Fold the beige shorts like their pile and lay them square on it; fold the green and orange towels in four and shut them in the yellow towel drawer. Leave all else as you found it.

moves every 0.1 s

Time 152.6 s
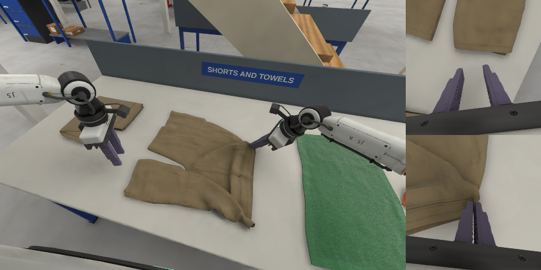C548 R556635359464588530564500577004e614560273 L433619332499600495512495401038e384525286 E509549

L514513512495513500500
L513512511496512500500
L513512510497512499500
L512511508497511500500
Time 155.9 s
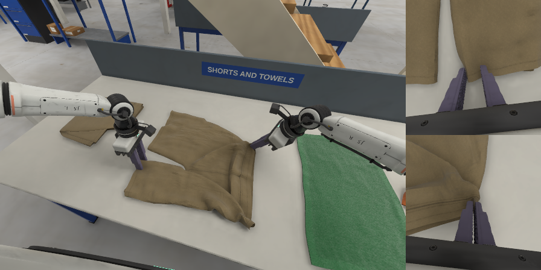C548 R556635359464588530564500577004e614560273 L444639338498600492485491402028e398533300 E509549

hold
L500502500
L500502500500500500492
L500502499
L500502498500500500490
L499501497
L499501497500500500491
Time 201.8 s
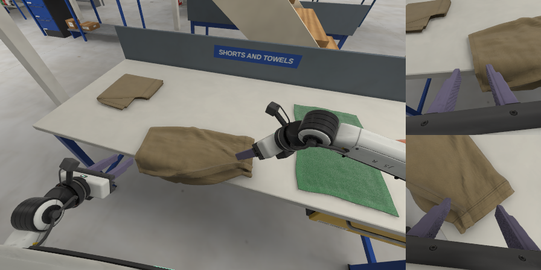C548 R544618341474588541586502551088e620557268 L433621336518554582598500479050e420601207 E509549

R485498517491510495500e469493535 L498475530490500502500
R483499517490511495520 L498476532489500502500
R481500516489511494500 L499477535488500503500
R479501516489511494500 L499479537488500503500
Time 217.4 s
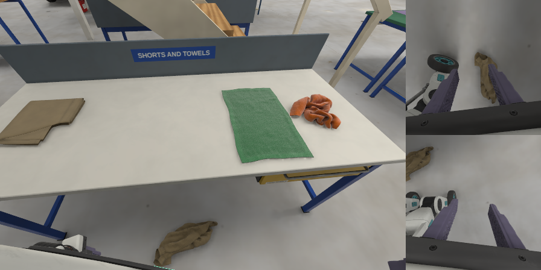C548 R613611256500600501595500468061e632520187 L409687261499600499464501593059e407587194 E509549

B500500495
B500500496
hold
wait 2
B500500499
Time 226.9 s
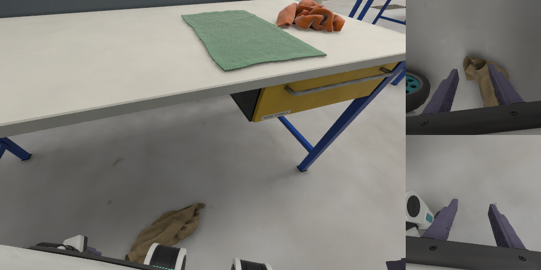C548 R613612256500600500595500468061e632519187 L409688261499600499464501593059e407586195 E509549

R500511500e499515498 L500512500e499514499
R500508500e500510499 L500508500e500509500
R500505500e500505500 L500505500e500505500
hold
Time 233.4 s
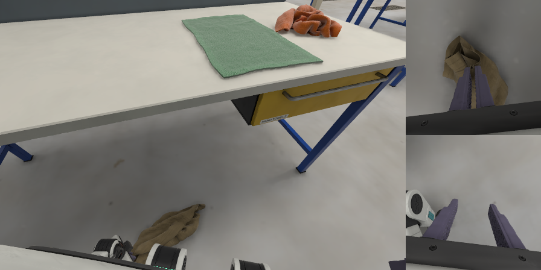C548 R613610256500600500595500468061e632520186 L423734272500600500429500571008e425608224 E509549

R500476500e499479499 L500475500e499478496
R500478500e500479499 L499477500e499479498
R500480500e500480500 L500480500e500480500
R500481500e500480500 L500481501e500480501
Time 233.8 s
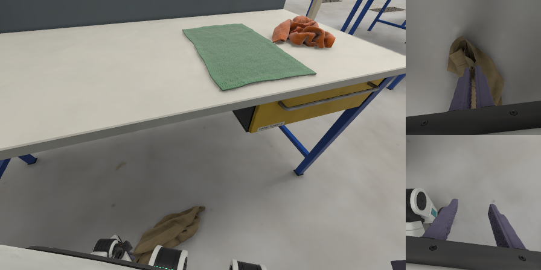C548 R613609256500600500595500468061e632520186 L423733271500600500429500571008e425608223 E509549

R500480500e500480500 L500480501e500480500
R500479500e500480500 L500479500e500480499
R500481500e500480500 L500480500e500480500
R500480500e500480500 L500480500e500480500
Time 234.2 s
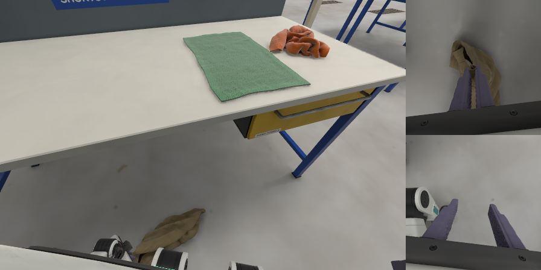C548 R613609256500600501595500468061e631520186 L423732272500600500429500571008e425608223 E509549

R500480500e500480501 L500480500e500480500
R500481500e500480501 L500481500e500480501
R500480500e500480500 L500480500e500480500
R500480500e500480500 L500479500e500480499
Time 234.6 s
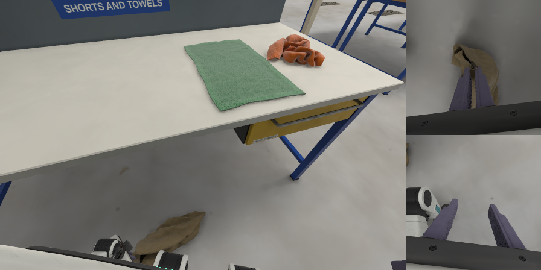C548 R613609256500600500595500468061e631520186 L423732272500600500429500571008e425608223 E509549

R500480500e500480500 L500480500e500480500
R500481500e500480500 L500481500e500480500
R500481500e500481500 L500480500e500480500
R500480500e500480500 L500480500e500480500
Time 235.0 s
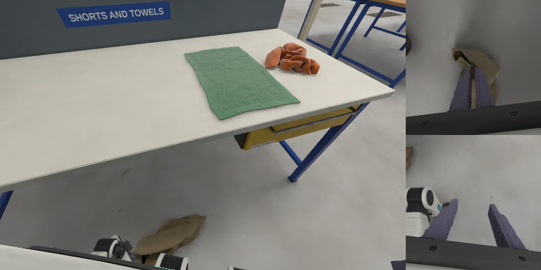C548 R613609256500600500595500468061e631520186 L423732272500600500429500571008e425608223 E509549

R500480500e500480501 L500480500e500480500
R500481500e500480500 L500480500e500480500
R500481500e500480501 L500480500e500480500
R500481500e500480501 L500481500e500480500
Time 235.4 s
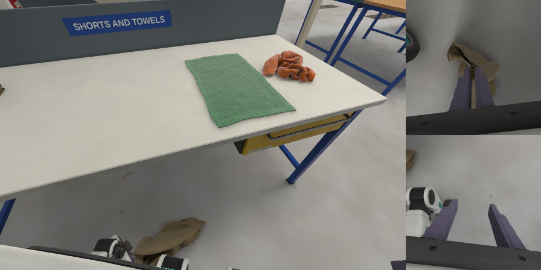C548 R613609256500600500595500468061e631520186 L423733271500600500429500571008e425608223 E509549

R500481500e500481500 L500481500e500480500
R500479500e500480500 L500479500e500480499
R500479500e500480500 L500479500e500480499
R500481500e500480500 L500480500e500480500
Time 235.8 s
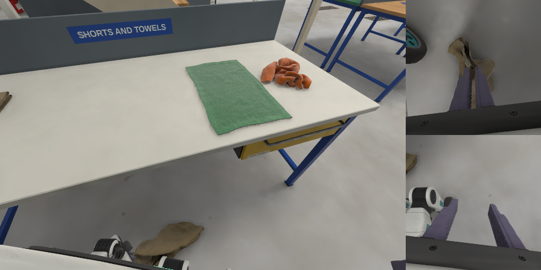C548 R613609256500600500595500468061e631520186 L423732271500600500429500571008e425608223 E509549

R500481500e500480500 L500480500e500480500
R500480500e500480500 L500479501e500480500
R500479500e500480500 L500479500e500480499
R500479500e500480500 L500479500e500480499
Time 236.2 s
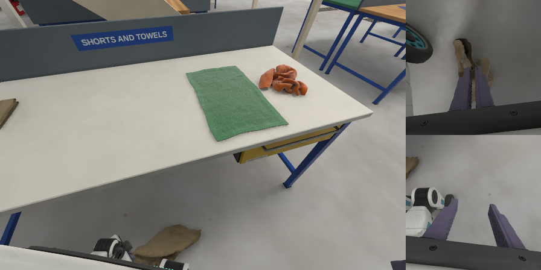C548 R613609256500600500595500468061e631520186 L423732272500600500429500571007e425608223 E509549

R500480500e500480500 L500480500e500480500
R500482500e500480500 L500481500e500480501
R500482500e500480500 L500481500e500480501
R500480500e500480500 L500479500e500479499
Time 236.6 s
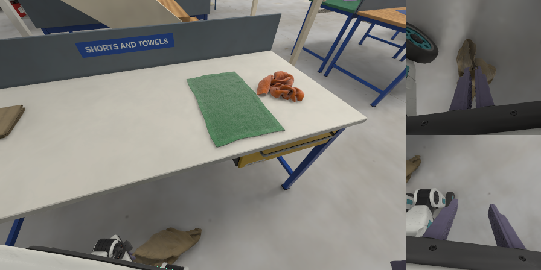C548 R613609256500600500595500468061e632520186 L423733271500600500429500571007e425608223 E509549

R500479500e500480500 L500478500e500479499
R500479500e500479500 L500479500e500479500
R500480500e500479500 L500480500e500479500
R500482500e500480501 L500481500e500480501
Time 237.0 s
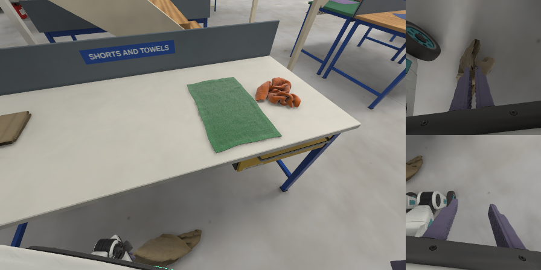C548 R613609256500600500595500468061e632520186 L423733271500600500429500571007e425608223 E509549

R500484500e501481502 L500483500e501481503
R501488500e501483502 L500487500e501484504
R500491500e500488501 L500491500e501489502
R500494500e500494500 L500494500e500494500
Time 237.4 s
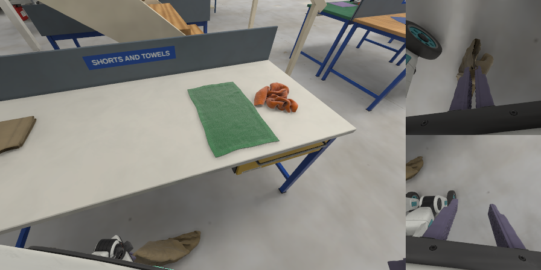C548 R613611256500600500595500468061e632520187 L423734271500600500429500571007e425608225 E509549

hold
hold
hold
hold
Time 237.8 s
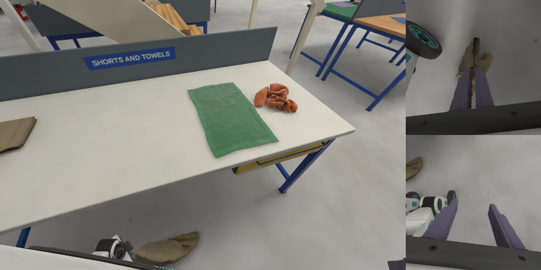C548 R613611256500600500595500468061e632520187 L423734272500600500429500571007e425608225 E509549

hold
hold
hold
hold
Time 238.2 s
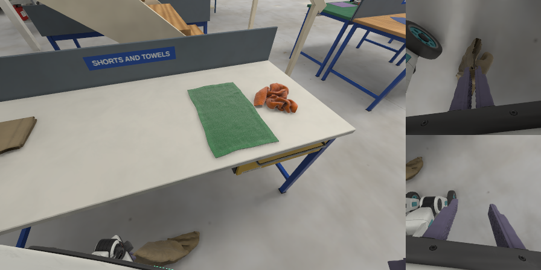C548 R613611256500600500595500468061e632520187 L423734272500600500429500571007e425608225 E509549

hold
hold
hold
hold
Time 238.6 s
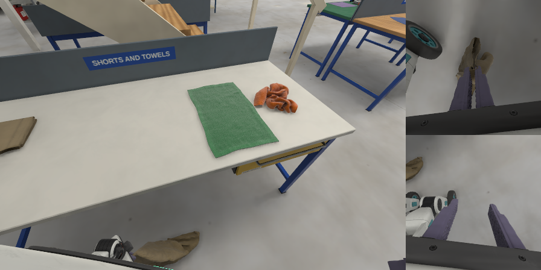C548 R613611256500600500595500468061e632520186 L423734272500600500429500571007e425608225 E509549

hold
hold
hold
hold
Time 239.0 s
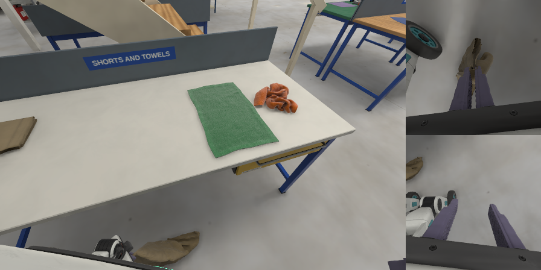C548 R613611256500600500595500468061e632520186 L423734271500600500429500571007e425608225 E509549

hold
hold
B498500505
B494500517
B488500531
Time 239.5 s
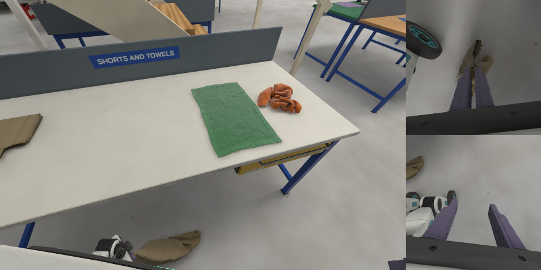C549 R613611256500600500595500468061e632520185 L423734271500600500429500571007e425608226 E509549

L499499499 B483499544
R499499500 B480499555
R500500501 B477499564
B474498570
